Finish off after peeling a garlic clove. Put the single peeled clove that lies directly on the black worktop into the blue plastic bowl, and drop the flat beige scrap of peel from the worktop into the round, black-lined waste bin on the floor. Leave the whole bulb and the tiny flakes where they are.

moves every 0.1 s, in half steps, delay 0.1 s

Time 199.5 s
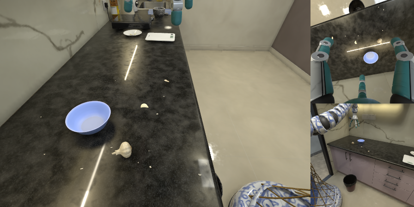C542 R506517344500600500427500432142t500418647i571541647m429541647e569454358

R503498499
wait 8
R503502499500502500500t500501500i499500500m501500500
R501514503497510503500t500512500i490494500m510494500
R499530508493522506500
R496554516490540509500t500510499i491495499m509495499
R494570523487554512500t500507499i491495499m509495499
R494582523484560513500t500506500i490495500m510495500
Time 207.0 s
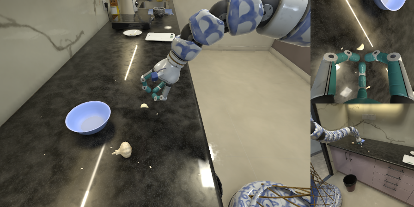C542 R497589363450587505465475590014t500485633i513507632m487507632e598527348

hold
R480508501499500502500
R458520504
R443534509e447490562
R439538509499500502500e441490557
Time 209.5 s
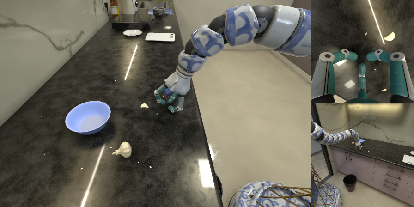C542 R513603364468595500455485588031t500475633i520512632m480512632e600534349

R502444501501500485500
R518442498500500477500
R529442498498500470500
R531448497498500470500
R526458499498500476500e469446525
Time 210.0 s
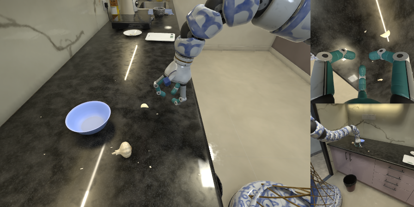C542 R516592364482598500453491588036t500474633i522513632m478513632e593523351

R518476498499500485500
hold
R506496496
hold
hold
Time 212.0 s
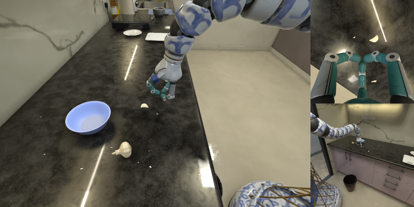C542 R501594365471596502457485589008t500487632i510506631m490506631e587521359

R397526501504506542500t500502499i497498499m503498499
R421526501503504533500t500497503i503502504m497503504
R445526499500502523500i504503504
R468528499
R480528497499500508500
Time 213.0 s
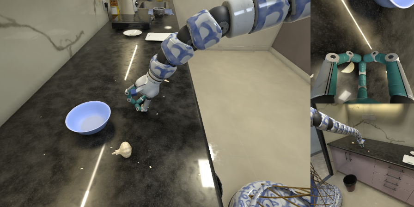C542 R481606366449586505466474590006t500489632i510506633m491506632e580520364

R537502497e550540493
R544502495500498496500t500499501m498499501
R555502497500498489500
R560502499499496485500m497499501
R569504493499494480500
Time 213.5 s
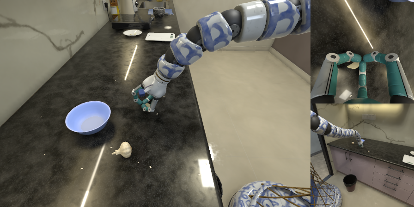C542 R489606366451587504464476590006t500489632i510506633m491506633e589527361

R570502496499496480500
R571504492498496482500t500499501m497500501
R572504495500496483500
R570502494499496485500
R570504496499498485500
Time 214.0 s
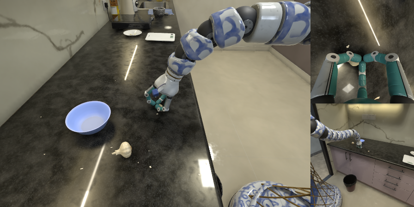C542 R504606365462592501458481589006t500489632i510506633m490506632e597531355

R559502496500498487500t500492501i505503500m492503501
R534494495502498490500t500481501i513507500m483508501
R506482496t500479501i512507500m482510500
R492466499501500492500t500482501m484509500
R496450500500500489500t500495500m495503500
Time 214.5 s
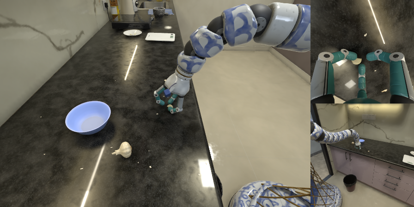C542 R512605364468595501456484588038t500470633i521512633m475513632e599530352

R516438497499500480500t500504499m503499500
R531434497498500471500t500507499m506498500e466434522
R533440497499500468500t500506499m505498500e464430529
R530452500500500472500t500503500e464438534
R522470498499500480500e474460524
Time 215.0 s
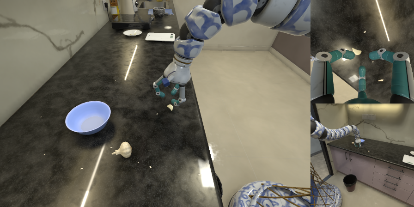C542 R515593365483599501454491588037t500473632i523513633m477513632e593519355

hold
R505490498
hold
hold
hold
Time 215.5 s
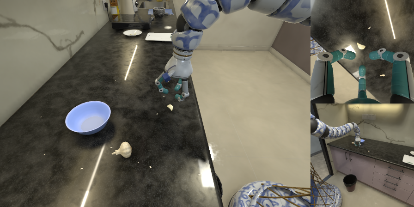C542 R518590364489599500454495588036t500474633i523513633m477513632e591516356

R501506498501488498500
R499514497501476496500
R497524497503458492500
R499534497503446491500e471480545
R499538497503438491500e466488534
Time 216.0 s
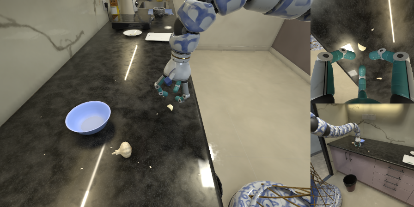C542 R517594364493600500437496578036t500474633i523513633m477513632e588513362

R499540497502434490500e464496523
R499536497502440490500e463488520
R497530497501448492500e459474523
R499528497501466496500e468470522
R500528500501482498500e474476518
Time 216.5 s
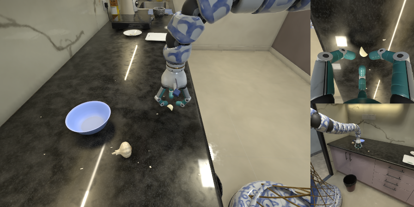C542 R517602364499600500412500547036t500474633i523513633m477513632e580510367

R503528499
R503530499
R501520498
hold
hold
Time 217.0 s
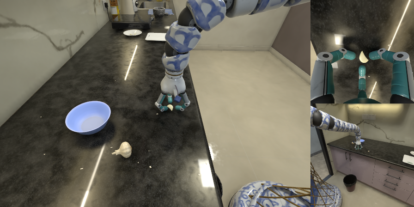C542 R517607364500600500410500544036t500474632i523513632m477513632e578510367

hold
Rt500504500i496498500m504498500
hold
hold
Rt500503500i496498500m504498500
Ri496498500
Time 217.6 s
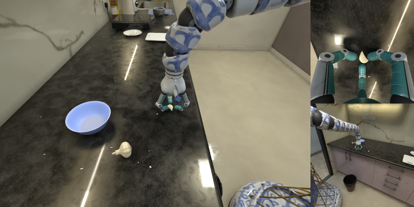C542 R517607364500600500410500544027t500478632i519511632m481511632e578510367

Rt500503501i496498501m504498501
Rt500503501i496498501m503498501
Rt500504500i496497500m504498500
Rt500504500i496497500m504497500
Rt500504500i496497500m504497500
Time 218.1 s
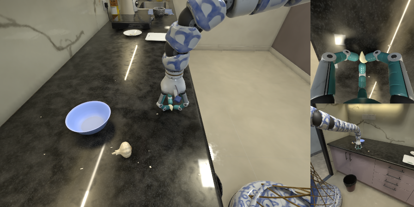C542 R517607364500600500410500544015t500483632i513507632m487508632e578510367

Rt500504500i496498500m504498500
Rt500500499i499499499m501500499
Rt500501498i496498497m503498497
hold
R503502499500494500500i497498498
R505500498500486500500
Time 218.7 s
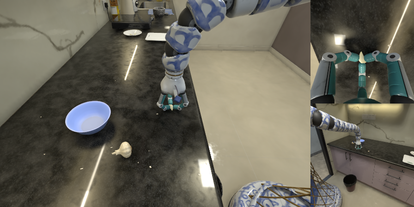C542 R516607364499600500410500544013t500484632i512507632m488507632e578510367

R507500498500474500500
R510500497500462500500
R511500498500448500500
R513500499500436500500i499499501m503499499
R515500499501428498500i500500501m502499499
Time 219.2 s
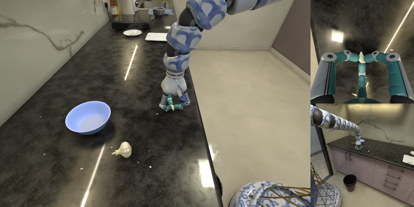C542 R517607364499600500402499521012t500484632i511506631m488507632e577504370

R515500499500424500500t500501500
R513500499500422500500
R518500498500422500500i499499500m503499498
R517500495500420500500t500502499
R516500497502422501500
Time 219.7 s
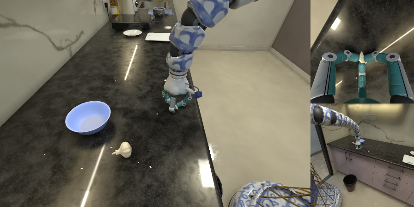C542 R521607363500600499406499467012t500484632i511506631m487507632e576499371

R513500499502422501500
R513500499502422501500
R514500497500422500500
R515500499500422500500m504498498
R515500499500422500500
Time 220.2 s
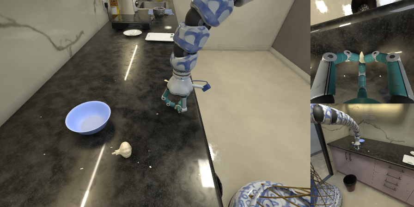C542 R523607363499600500438499422012t500484632i511507631m487507632e577497372

R515498499500420500500
R514498497500420500500
R514500497500422500500
R514500497502422501500t500501499i500499501m503499498
R515500499502422501500
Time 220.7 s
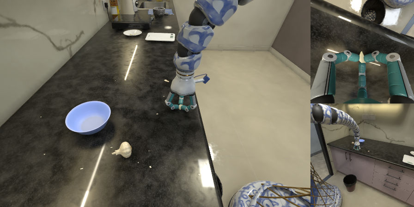C542 R526607363500600499490499401012t500484632i511506631m488507632e579496373

R515500499500426500500
R514500497500432500500
R511500498500444500500t500502499m503498497
R509500499500456500500
R507500498500470500500m503498498
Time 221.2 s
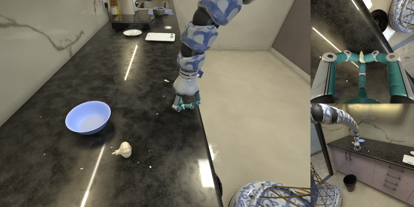C542 R529607363499600500538500407012t500484632i511506632m488507632e581495374

hold
hold
hold
hold
hold
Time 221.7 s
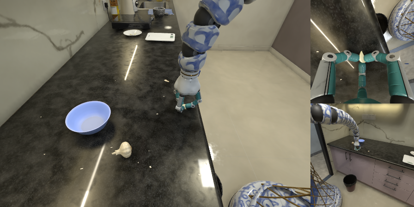C542 R529607363500600500547500412012t500484632i511506632m488507632e581495374

R501502498e505516504
Re514524503
Re520532503
Re518534502
Re519536501
Re522538498
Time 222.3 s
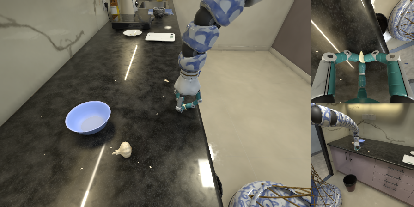C542 R529607363500600500547500412012t500484632i512506632m488506631e585500374

Re521538495
Re520538492
Re521538489
R500500500e520536486
Re517536483
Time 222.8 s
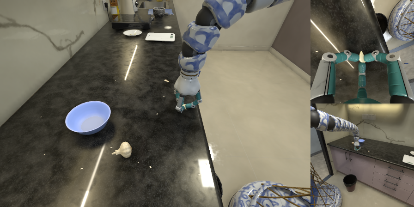C542 R529607363500600499547500412012t500484632i512506632m488506631e589508372

Re516534480
Re515536476
Ri498500500m502498499e516534474
Re513534471
Re509532469
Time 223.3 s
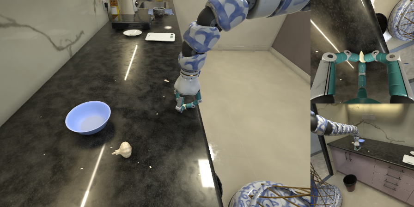C542 R529607363500600499547500412012t500484632i512506632m488506632e592514368

Rm502499498e508532467
Ri499499500e505530468
Re506530466
Re504530465
Re501528468
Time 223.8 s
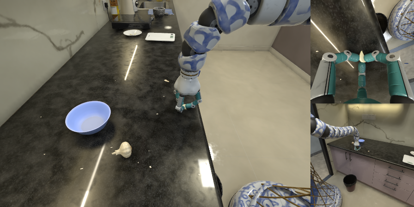C542 R529607363500600499547499412012t500484632i512506632m488506631e594519362

Re502524473
Re503522475
Re498524476
hold
Re499522480
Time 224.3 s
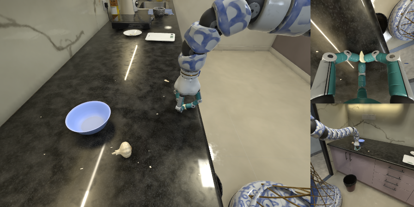C542 R529607363500600499547499412012t500484632i512506632m488506631e594525356

hold
hold
Rm502500499
hold
hold
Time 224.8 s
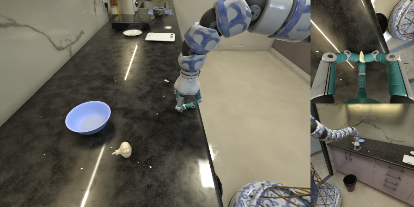C542 R529607363500600499547500412012t500484632i512506632m488506631e594527354

R515502499t500503498i498499499m503499499
R530502498
R546502498
R550500497
R548502496
R541500498t500502499
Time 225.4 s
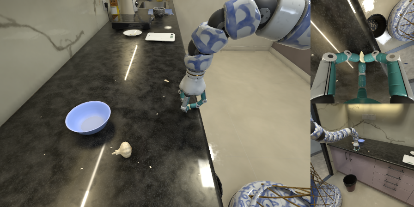C542 R536607363499600499547500412011t500485631i511506631m488506632e601531346

R526500499t500501500i499500500m501499499
Rt500499500i501501500m499500500
R507502498t500497500i503502500m497502500
R504500500t500495499i506503500m496503500
Rt500493501i507504501m493505501
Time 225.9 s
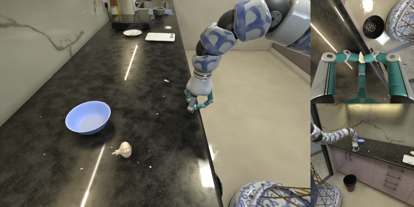C542 R540607363500600499547500412016t500482631i513507631m486507632e603532343

Rt500493501m493506501
Rm493506501
Rt500496501m495504501
R501500498502500507500
R503500497501500515500t500499501
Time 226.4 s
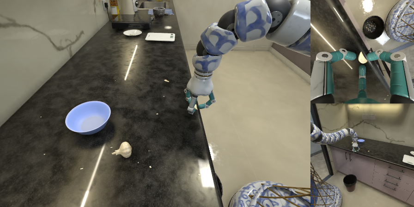C542 R540607363499600500547500412032t500475632i519510632m479513632e604533342

R505502498502500524500t500502500i499500500m499500500
R507502498502500530500t500505499i497498498m504497498
R511504498502500529500t500507498i495497497m506496497
R508502501502500524500
R506502500503500516500
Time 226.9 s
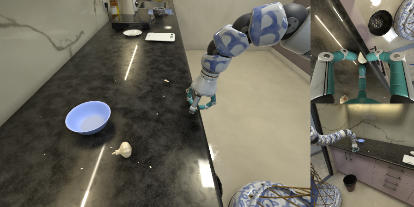C542 R541607362482598500546508412023t500479631i515509630m482511630e614538334

Rt500497502i505503503m498501503
hold
Rt500502502i498499503m502499503
Rt500504501i497498501m503498501
Rt500505501i496498500m504498501
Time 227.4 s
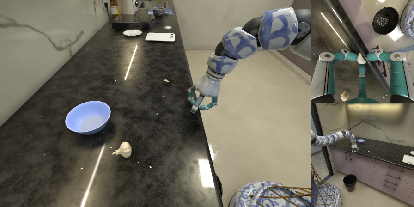C542 R541607363477597500546511412023t500480632i517509633m482510632e616539332

Rt500504500i500500499m504498500
Rt500504500m504498500
Rt500499500i499500499m501500500
Rt500500499i496498498m502498498
Rt500501498i494497497m504497497
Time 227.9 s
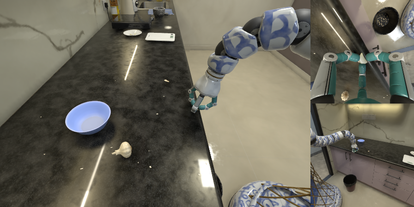C542 R541607363477597500546511412017t500484632i516509632m486508632e616539332

R500500500t500502499i495497498m504498498
R494492500
R485484499
R472478500t500502499i499499500m502498499
R457476501t500503499
